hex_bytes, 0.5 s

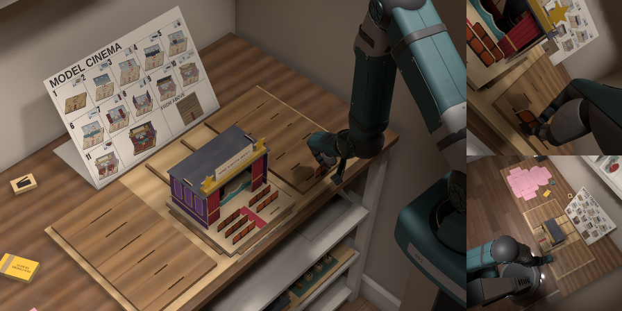R 215 1293 1193, 15 96 23, -69 -6 72, 0, tips 15 39 124, 16 52 126, 6 45 63. Base. Camera 1380, 0 73 69, 100 0 0

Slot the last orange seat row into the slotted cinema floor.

8067F9802800800800FFF800800800800800800800800800E3B800800
